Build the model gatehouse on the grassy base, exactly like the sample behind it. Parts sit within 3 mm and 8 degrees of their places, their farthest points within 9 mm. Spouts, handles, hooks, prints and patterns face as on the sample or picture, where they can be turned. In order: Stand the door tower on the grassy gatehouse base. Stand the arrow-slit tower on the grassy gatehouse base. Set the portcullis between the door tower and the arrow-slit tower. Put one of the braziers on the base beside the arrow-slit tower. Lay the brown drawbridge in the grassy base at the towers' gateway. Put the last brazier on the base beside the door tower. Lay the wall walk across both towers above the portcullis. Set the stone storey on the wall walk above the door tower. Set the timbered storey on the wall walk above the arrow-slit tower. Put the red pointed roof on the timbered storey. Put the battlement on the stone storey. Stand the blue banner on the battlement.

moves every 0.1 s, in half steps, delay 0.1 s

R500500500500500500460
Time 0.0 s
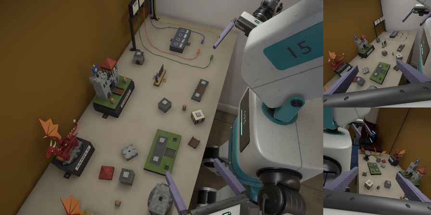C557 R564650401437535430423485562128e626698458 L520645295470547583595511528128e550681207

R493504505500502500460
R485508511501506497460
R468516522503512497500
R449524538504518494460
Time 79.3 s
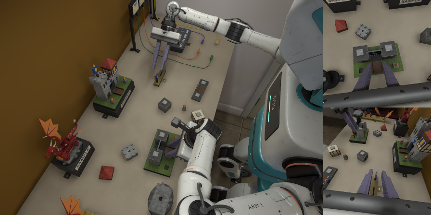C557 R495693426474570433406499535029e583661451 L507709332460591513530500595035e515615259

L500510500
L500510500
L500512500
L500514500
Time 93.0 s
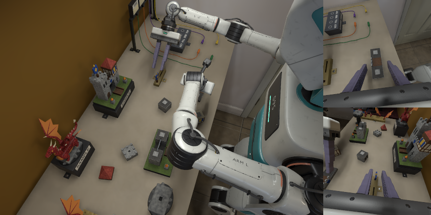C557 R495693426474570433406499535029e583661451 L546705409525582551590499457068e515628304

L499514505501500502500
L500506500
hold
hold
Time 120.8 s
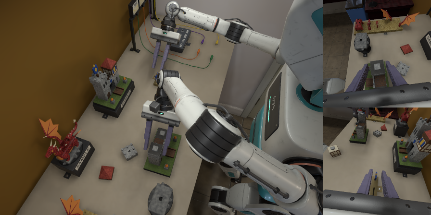C557 R495693426475569433406500535029e583661451 L494686324483582446405499530058e525597296

L516438523500526500500
L519458524497534499500
L520480526497536499500
L520496526500536500500
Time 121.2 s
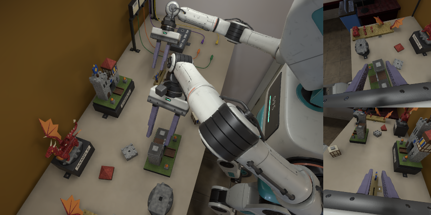C557 R495693426475569433406500535029e583661451 L497673328473582449412500547058e530589294

L519502524500536500510
L520508523500536500500
L520512523500536500500
L519512521502536499500
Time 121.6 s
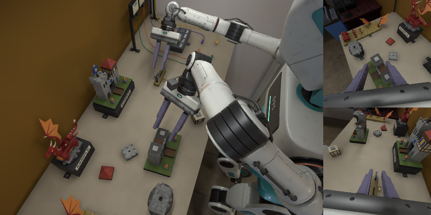C557 R495693426475569433406500535029e583661451 L501673334460582459428500569058e533586294

L520514523501538497500
L520514523499538498500
L520514526500536500500
L521514525500536500500e505492497
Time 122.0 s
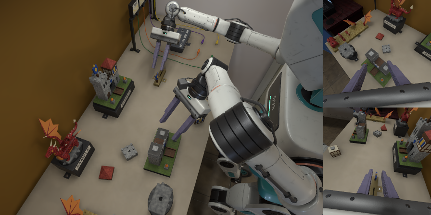C557 R495693426475569433406500535029e583661451 L506676339450582472451500587068e533585292

L523514523500536500500
L523514523500536500500
L521514525500536500500
L521512525502536499500
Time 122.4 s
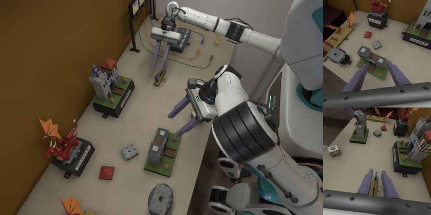C557 R495693426475569433406500535029e583661451 L511679344444582486476500597068e534584291

L523512523501536497500
L526514524499536498500
L524514525500536500500
L524514525500536500500
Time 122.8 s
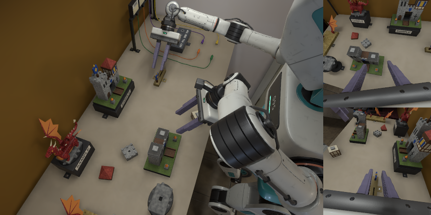C557 R495693426475569433406500535029e583661451 L516681350443582502504500600068e533585289

L526514524500538500500e497502490
L526514524500538500500e496502489
L526512524500536500500e491506489
L526514524502536499500e489508490
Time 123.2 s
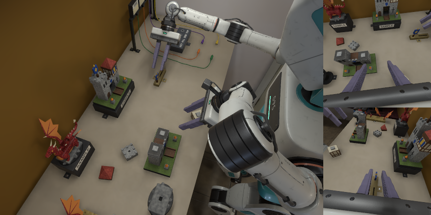C557 R495693426475569433406500535029e583661451 L521684355445582518532500595068e532585288

L528514523502536499500
L527514521500536500500
L528514523499536498500
L528514523499536498500
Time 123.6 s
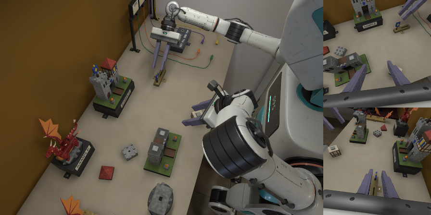C557 R495693426475569433406500535029e583661451 L527687360452582533557500582068e530587286

L527512521500538500500e491510489
L529512522500538500500
L529514522500536500500
L529518522500536500500
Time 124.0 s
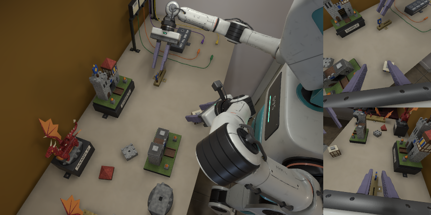C557 R495693426475569433406500535029e583661451 L534690365464582544578500563068e527590284

L528524523502536499500e487520501
L523538523502532499500
L518550522500526500500
L510546517500516500500
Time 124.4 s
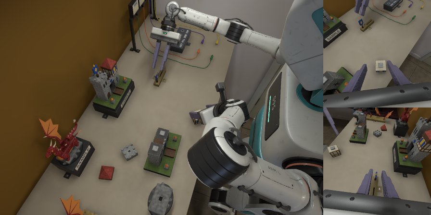C557 R495693426475569433406500535029e583661451 L540696370477582552591500541068e524595284

L503534510
L499516503
L498504501
hold
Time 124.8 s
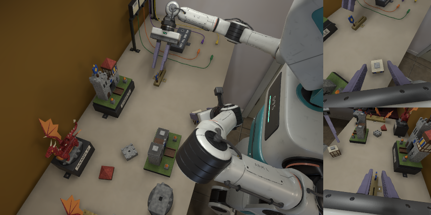C557 R495693426475569433406500535029e583661451 L541704373481582554594500534068e520602288

hold
L499510503e499506510
L497522506e495516515
L494538510e489532521
